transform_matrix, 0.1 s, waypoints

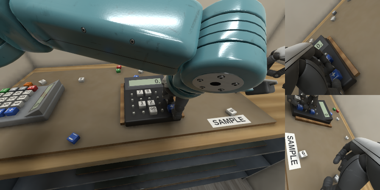R 515 -350 964, 0 0 -100, 67 74 0, 21, tips 17 21 106, 17 72 108, 7 43 74. L 484 -80 906, 0 0 -100, -99 -12 0, 12, tips 18 -27 108, 18 -64 109, 7 -44 64. Base. Head 0 40. Camera 264 0 1142, 76 0 -64, 0 -100 0
right matrix: -0.739 0.673 0.000 0.515 0.673 0.739 -0.001 -0.350 0.000 -0.001 -1.000 0.964; gripper: 0.021; thumb: 0.017 0.021 0.106; index: 0.017 0.072 0.108; middle: 0.007 0.043 0.074
left matrix: 0.121 -0.993 -0.002 0.484 -0.993 -0.121 0.001 -0.080 -0.001 0.002 -1.000 0.906; gripper: 0.012; thumb: 0.018 -0.027 0.108; index: 0.018 -0.064 0.109; middle: 0.007 -0.044 0.064
base: 0.000 0.000 0.000
head: 0.000 0.700

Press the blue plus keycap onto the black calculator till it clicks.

right matrix: -0.739 0.673 0.000 0.515 0.673 0.739 -0.001 -0.350 0.000 -0.001 -1.000 0.965; gripper: 0.022; thumb: 0.016 0.022 0.107; index: 0.016 0.072 0.108; middle: 0.007 0.043 0.073
left matrix: 0.121 -0.993 -0.001 0.478 -0.993 -0.121 0.000 -0.080 0.000 0.001 -1.000 0.914; gripper: 0.013; thumb: 0.017 -0.026 0.107; index: 0.017 -0.066 0.109; middle: 0.007 -0.044 0.069
head: -0.011 0.709
